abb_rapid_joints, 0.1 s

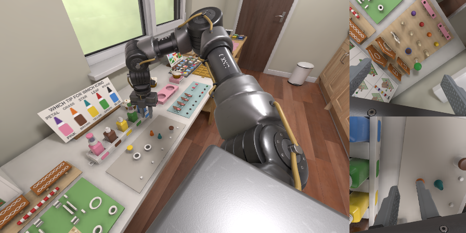R joints 119 45 -130 100 -69 16 20, 524 -396 98, 0 0 -100, -86 -51 0, 27. L joints 156 37 -132 115 -75 46 -159, 421 321 333, -1 0 -100, -72 69 1, 110. Torso joints 676. Base. Camera 101 -66 553, 45 -59 -67, -79 -61 0
T_ROB_R: MoveAbsJ [118.8,45.5,-129.9,99.7,-68.6,16.1,19.7], vmax, fine, tool0;
T_ROB_R: g_MoveTo 27.1;
T_ROB_L: MoveAbsJ [156.2,37.1,-132.3,115.0,-74.9,46.2,-159.1], vmax, fine, tool0;
T_ROB_L: g_MoveTo 110.0;
Set_torso [675.9];
Set_base [0.0,0.0,0.0];

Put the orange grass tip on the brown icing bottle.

T_ROB_R: MoveAbsJ [116.6,47.6,-129.4,108.1,-66.6,10.9,16.0], vmax, fine, tool0;
T_ROB_L: MoveAbsJ [156.0,37.2,-132.3,115.2,-74.7,45.9,-158.9], vmax, fine, tool0;
Set_torso [677.2];
Set_base [-0.1,0.0,0.0];
